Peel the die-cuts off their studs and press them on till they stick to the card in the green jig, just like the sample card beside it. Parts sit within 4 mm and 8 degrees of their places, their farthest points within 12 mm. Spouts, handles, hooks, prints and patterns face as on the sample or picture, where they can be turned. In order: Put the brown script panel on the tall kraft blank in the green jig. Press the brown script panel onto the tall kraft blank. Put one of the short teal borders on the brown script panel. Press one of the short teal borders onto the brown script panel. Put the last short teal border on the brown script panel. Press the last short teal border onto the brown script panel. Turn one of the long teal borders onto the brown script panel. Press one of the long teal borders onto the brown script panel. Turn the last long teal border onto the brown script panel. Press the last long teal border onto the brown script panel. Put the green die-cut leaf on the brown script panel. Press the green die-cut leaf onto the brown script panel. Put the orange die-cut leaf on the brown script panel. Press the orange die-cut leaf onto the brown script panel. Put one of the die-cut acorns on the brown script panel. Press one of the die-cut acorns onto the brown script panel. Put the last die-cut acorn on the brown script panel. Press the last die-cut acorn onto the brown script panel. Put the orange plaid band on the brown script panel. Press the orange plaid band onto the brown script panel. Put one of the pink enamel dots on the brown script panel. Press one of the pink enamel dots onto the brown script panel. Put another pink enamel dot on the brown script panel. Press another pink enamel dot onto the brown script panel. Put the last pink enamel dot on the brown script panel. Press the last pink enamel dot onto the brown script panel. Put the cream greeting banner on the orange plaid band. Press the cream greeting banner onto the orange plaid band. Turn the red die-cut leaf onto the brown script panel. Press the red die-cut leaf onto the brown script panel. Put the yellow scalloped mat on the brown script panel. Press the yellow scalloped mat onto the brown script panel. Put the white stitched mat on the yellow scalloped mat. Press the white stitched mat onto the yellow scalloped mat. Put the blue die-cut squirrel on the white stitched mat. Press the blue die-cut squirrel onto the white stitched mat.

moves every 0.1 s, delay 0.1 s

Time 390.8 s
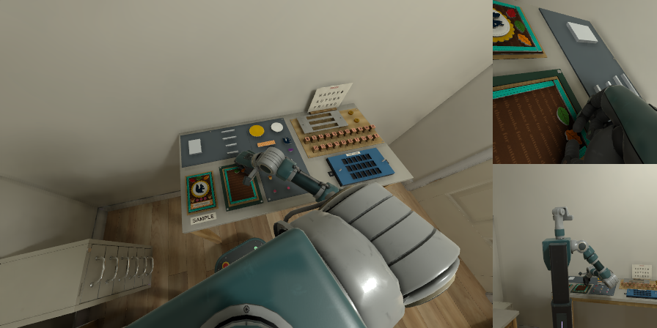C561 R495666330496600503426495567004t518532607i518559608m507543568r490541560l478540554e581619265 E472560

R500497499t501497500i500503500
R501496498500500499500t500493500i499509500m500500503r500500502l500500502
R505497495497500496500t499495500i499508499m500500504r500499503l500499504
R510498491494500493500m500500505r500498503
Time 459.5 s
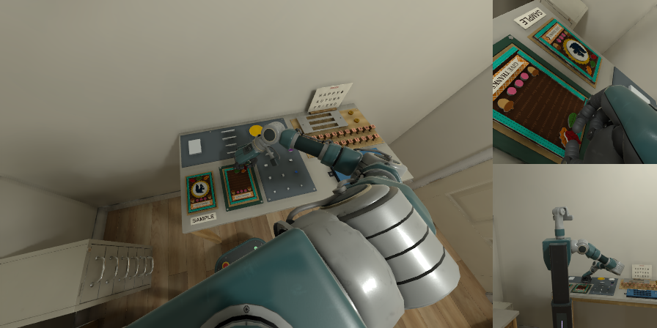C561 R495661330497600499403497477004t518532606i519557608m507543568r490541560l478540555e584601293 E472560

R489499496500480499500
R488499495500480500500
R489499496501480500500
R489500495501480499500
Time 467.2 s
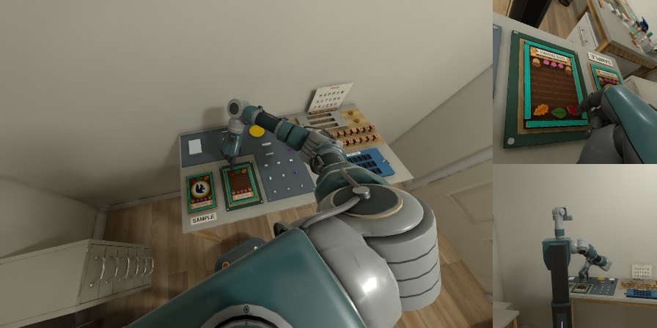C561 R486658340499600499465498406052t515502625i515596626m507543574r490540566l479539560e553602313 E472560

R512499521500520500500t500503500i500499500
R511500520500520500500t500508500i500498501m500500499r500500498l500500498
R512500521501521500500t500499500i500499500m500500501r499500500l500499500
R511499520501521500500t500502500i500495500m500500499r500500499l500500499
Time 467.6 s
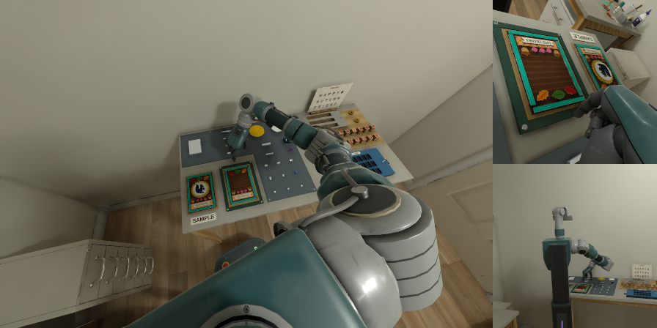C561 R491657349499600498438498421044t515508625i515589626m507543573r490540566l479539559e557602312 E472560

R512499520500520500500t500501500i500496500m500500497r500501498l500501498
R512499520500520500500t500499500i500501500m500500501r500500501l500500501
R512500520500520500500r500500501l500500501
R511499520501520499500
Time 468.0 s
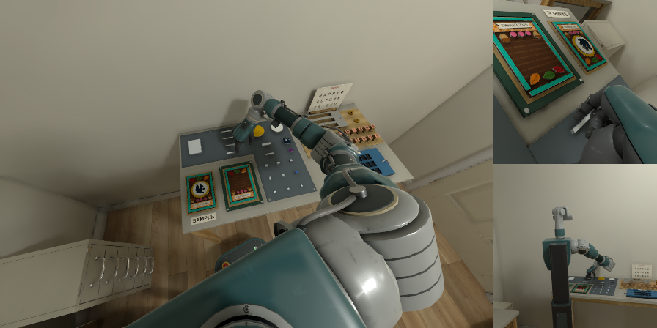C561 R496657358498600499419498442040t515509625i515585626m507543572r490540564l479540558e561601311 E472560

R511499520501520500500
R511499520501520500500
R512499520500520500500
R512499521500520500500
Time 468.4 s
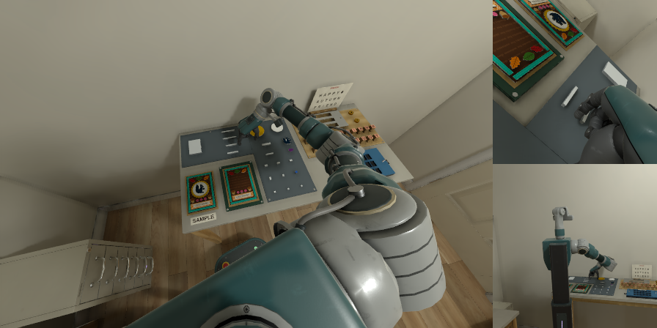C561 R501657366498600499406498467044t515507625i515588626m507543575r490540566l479539559e565601310 E472560

R512499521501521500500e508496499
R512500520501521500500
R512499519501520500500
R512500520500520500500
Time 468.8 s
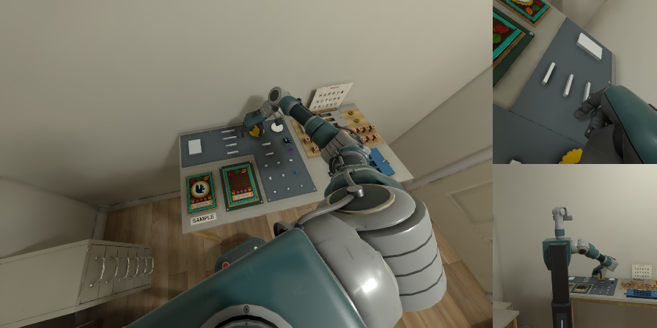C561 R506657375498600500400498495044t515507625i515588626m507543575r490540566l479539559e568599309 E472560

R511499520500519500500
R509500517500517500500
R508501514501514500500
R505504509501510499500
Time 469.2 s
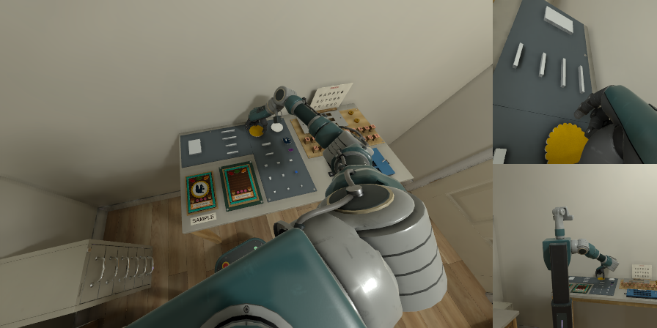C561 R510658383498600499402498521044t515507625i515588626m507543575r490540566l479539559e569599308 E472560

R504507505501506499500
R501507501500503500500
R500505499
R499503498
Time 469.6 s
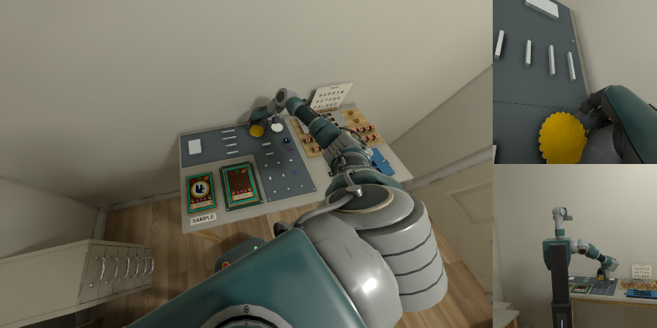C561 R512660387499600500405499531044t515507625i515588626m507543575r490540566l479539559e569600308 E472560

R499502498t500499500i500501500
Rt500504500i500496500m500500498r500500499l500500499
Rm500500497r500500497l500500497
Rm500500497
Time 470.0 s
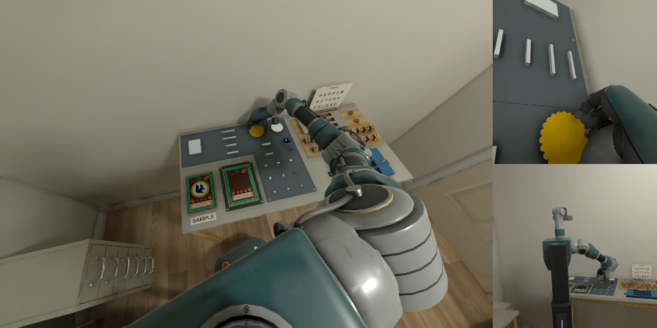C561 R512661387498600500405498531044t515506625i515587626m507543574r490540566l478539559e568600308 E472560

R500502498t500505500i500496500m500500497r500500497
Rm500500497r500501498l501501498
Rt501509500i501493500m500500497r500501498l501501498
Rt501511500i501491500m500500497r500500497l501501498
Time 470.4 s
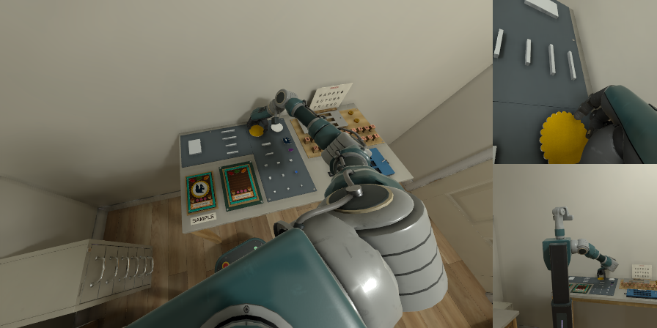C561 R512661387498600500405498531042t515507625i515586626m507543570r490540562l478539556e568600308 E472560

R500501498i501491500m500500497r500500497l500500498
R500499498t500510499m500500497l500500498
R500497498m500500497r499501498l500500498
R500492498501500500500r499501498l500501498
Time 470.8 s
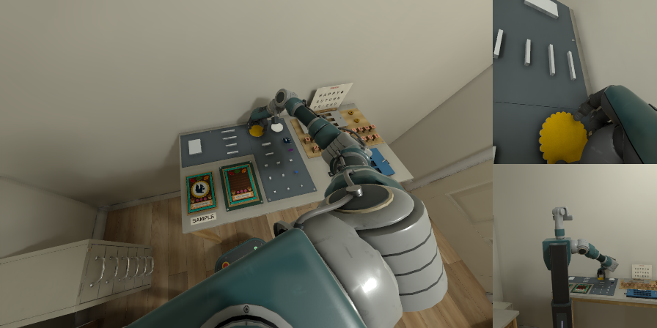C561 R512661387499600500405499531036t515512624i515584626m507544566r491541559l479540553e568600308 E472560

R500490498m500501498
hold
Rt501507500r500501499l500501499
hold
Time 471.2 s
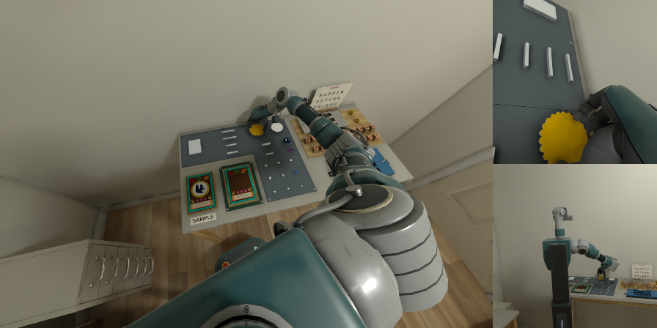C561 R512658387499600501405498531037t514512624i515583626m507544564r490541557l478541551e570599308 E472560

hold
hold
hold
R499498498
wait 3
R496496485
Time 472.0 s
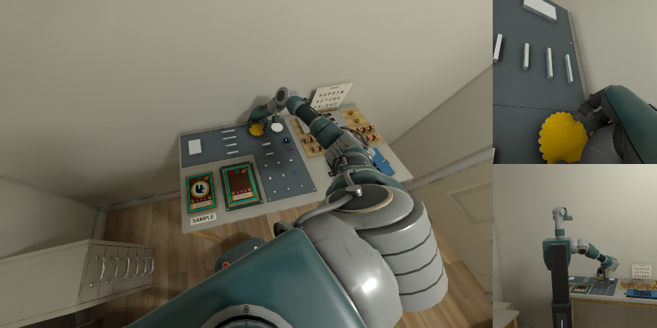C561 R512658386498600501405498531037t515512624i515583626m507544563r490542556l478542551e570599308 E472560

R491494471
R487494455
R485497448
R483499443e527495481
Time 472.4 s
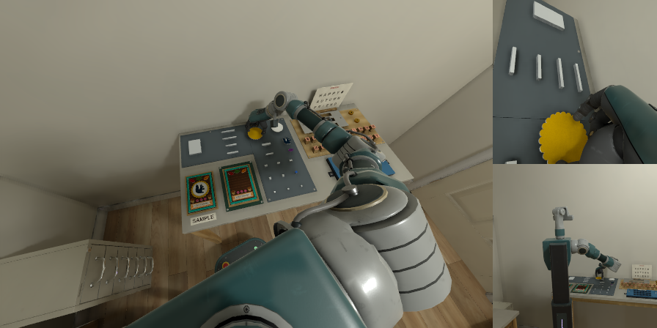C561 R510657379499600501405498531037t515512624i515583626m507544563r490542556l478542551e576599303 E472560

R482500443
R482500443
R483499444499501500500
R483499444
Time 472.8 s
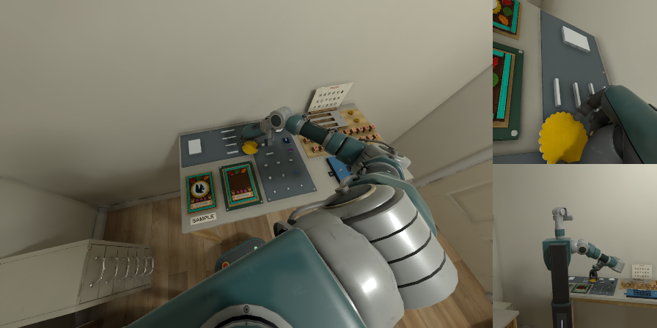C561 R503656358499600501405499531037t515512624i515583626m507544563r490542556l478542551e586597296 E472560

R483500444
R483501444
R484501446
R485503453
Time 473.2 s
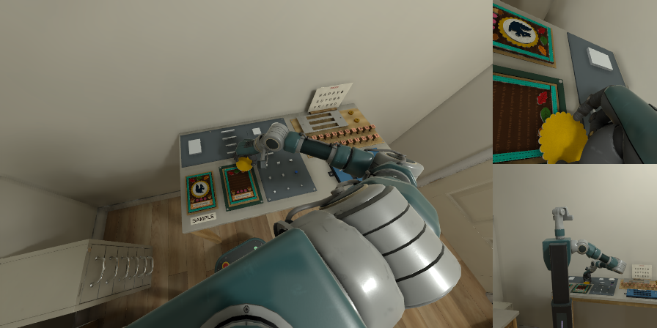C561 R495656333499600500405499532037t515512624i516583626m507544563r490542556l478542551e591597290 E472560

R488506462
R492509475
R496511486
R498509494
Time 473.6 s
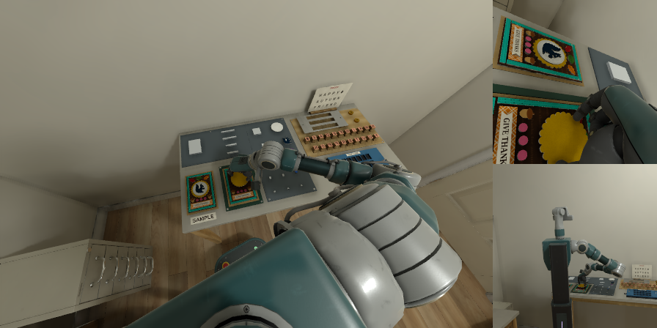C561 R491658319499600500405499532037t515512624i516583626m507544563r490542556l478542551e591602284 E472560

R500506497
R500504499
R500503500
hold
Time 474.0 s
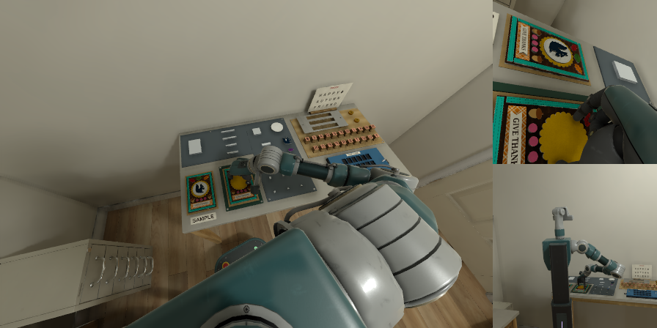C561 R490661316499600500405499532037t515512624i516583626m507544563r490542556l478542551e590603283 E472560

hold
R500500499t501506500r500501500l500500501
R500499499t501502500i500498500m500499504r500499502l501498502
R500498499t500497500i499502500m500499509r500498507l501499504
R499497499t500495500i499504500m500499509r500498508l500498504
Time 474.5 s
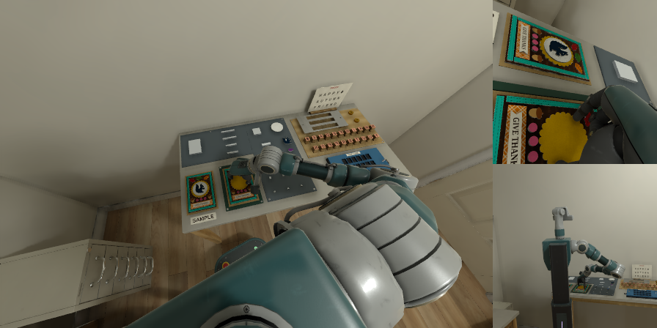C561 R490661317499600500405499532037t515512625i516583626m507544566r490542558l478541552e590603283 E472560

R499496499t500494500m499500506l500499503
R501496498t500497500m499500503r500501503
R511496495499500497500r500500502l500500502
R521497491498500494500
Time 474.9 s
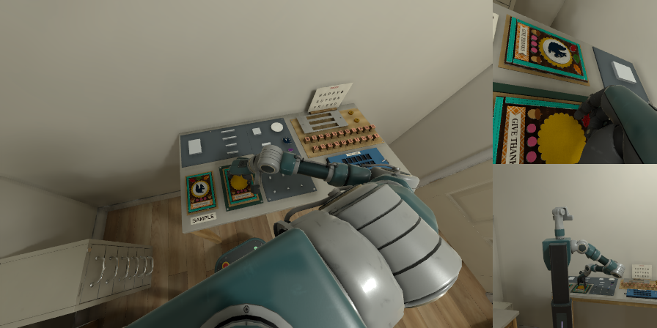C561 R490660317499600500405499532043t515507625i515587626m506543573r490540565l478540556e590603283 E472560

R523498491498500494500
R518501492499500495500l501500502
R509505496
R503508498
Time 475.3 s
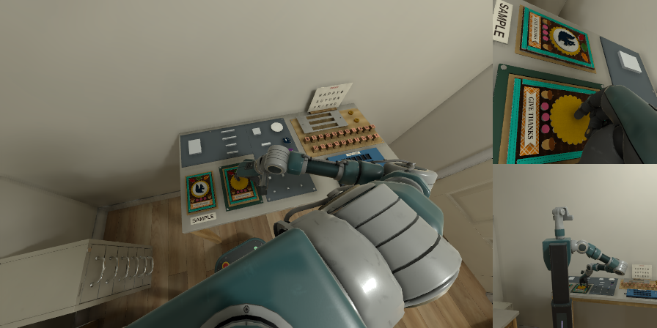C561 R499660313506600497406507532043t515507625i515587626m506543574r490540566l478540558e595597283 E472560

R500507499l500499501
hold
Ri501502500
R501506499
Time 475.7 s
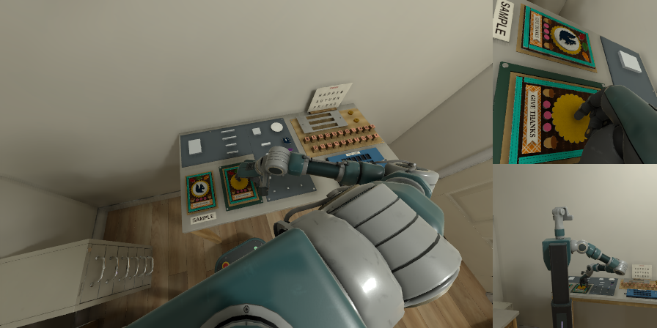C561 R499661314505600498405505532043t515507625i514586626m506543574r490540566l479539560e595596283 E472560

hold
R501504499i501502500
R501500499
R502496502499500498500
R504491508500500500500
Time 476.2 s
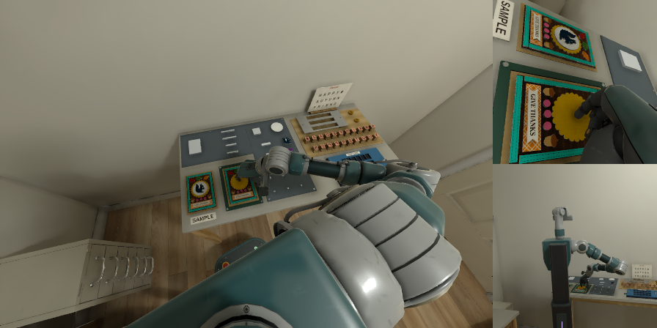C561 R499661314506600498405506532044t515507625i515588625m506543574r490540566l478539560e596596283 E472560

R504490510501500502500
R503493505i500499500
R500498500i499499500
hold
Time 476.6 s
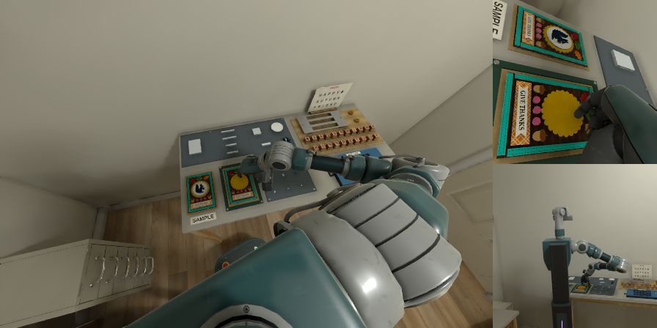C561 R501658316504600498405505532044t515507625i516588625m506543574r490540566l478539560e597592284 E472560

R499500499
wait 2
R500500499
R500501499
hold
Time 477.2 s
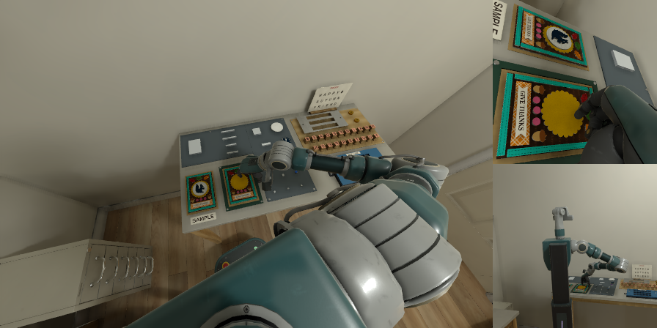C561 R501658317504600498405505532044t515507625i515587625m506543574r490540566l478539560e597592284 E472560

hold
hold
R504497508t500504500i500495500
R510495520
R518495536
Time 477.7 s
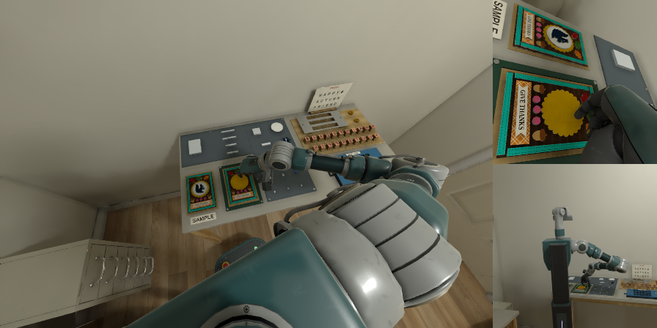C561 R501658317504600498405505532042t515507625i515586625m506543574r490540566l478539560e598592285 E472560

R522498545500500501500t500503500i500496500
R525499551t500503500
R525499552501500501500t500503500
R525499552501500501500t500503500i500496500
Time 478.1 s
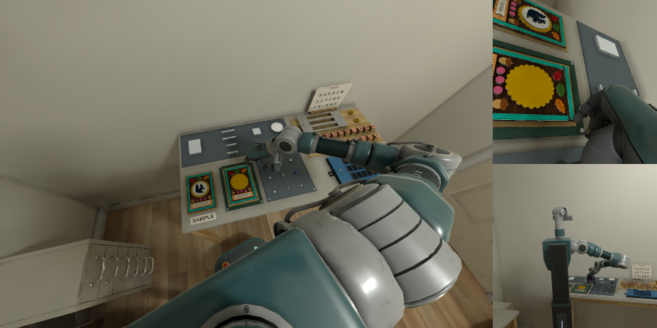C561 R510657334503600498405504532035t515512625i515580625m506543574r490540566l478539560e599585289 E472560

R525499551501500502500t500501500i501500500
R525499551i500501500
R525500551501499501500
R525500551
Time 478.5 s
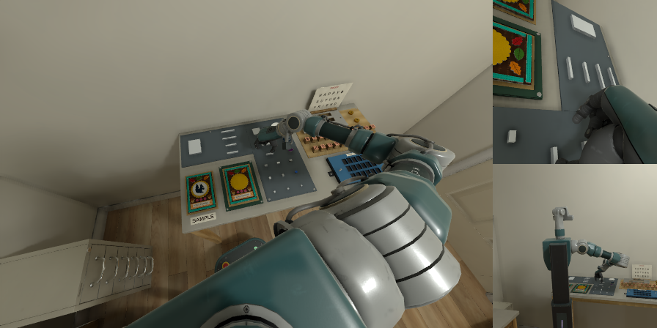C561 R519657353501600499405502532032t515514625i515579626m506543574r490540566l478539560e596586293 E472560

R525499551501500501500
R524499550501500501500
R524500548
R521501542
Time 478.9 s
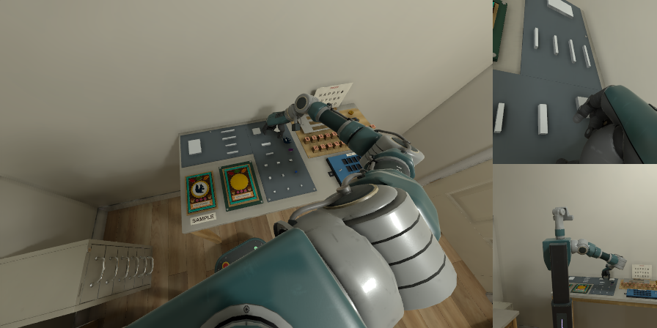C561 R530657376499600499405499531033t515514625i515580625m506543574r490540566l478539560e587592299 E472560

R517502534501500500500
R512506522
R507508512
R503507503
